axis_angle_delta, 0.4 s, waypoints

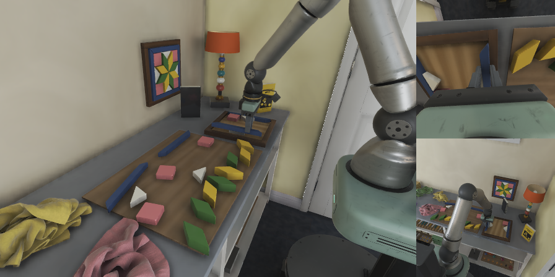R 467 -123 57, 1 -5 -100, -6 100 -5, 19. Base. Camera 246 719 446, 38 -80 -46, -90 -44 3

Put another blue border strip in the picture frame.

position: 0.0 0.0 -0.8; rotation: -0.99 -0.14 0.08 0.7; gripper: 1.4
base: 0.0 0.0 0.0
